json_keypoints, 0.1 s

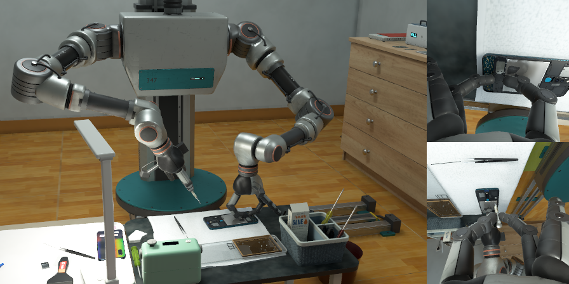R 470 -30 134, -15 50 -85, -98 -19 6, 0, tips 0 -10 144, 23 87 141, 0 7 146, -23 87 141. L 472 157 13, 0 2 -100, 8 -100 -2, 13, tips 0 17 130, 23 -100 132, 0 -13 131, -23 -102 130. Camera 1861 -316 748, -92 24 -32, 24 97 2
{"right": {"points": [487.9, -90.5, 235.6, 479.4, -28.1, 133.0, 459.8, -31.8, 134.3], "thumb": [0.0, -9.5, 144.0], "index": [23.0, 87.1, 141.2], "middle": [0.0, 7.3, 146.2], "ring": [-23.0, 87.1, 141.2]}, "left": {"points": [472.6, 155.0, 132.7, 473.5, 140.9, 12.4, 470.9, 173.4, 13.0], "thumb": [0.0, 17.4, 129.6], "index": [23.0, -100.0, 131.5], "middle": [0.0, -12.8, 130.7], "ring": [-23.0, -102.3, 129.5]}}

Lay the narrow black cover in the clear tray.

{"right": {"thumb": [0.0, 14.9, 129.4], "index": [23.0, 86.9, 141.3], "middle": [0.0, -31.7, 117.2], "ring": [-23.0, 86.9, 141.3]}, "left": {"points": [472.6, 155.0, 132.7, 473.0, 147.2, 12.6, 471.4, 167.1, 12.9], "thumb": [0.0, 15.5, 128.6], "index": [23.0, -103.0, 129.2], "middle": [0.0, -9.2, 130.7], "ring": [-23.0, -101.7, 129.2]}}
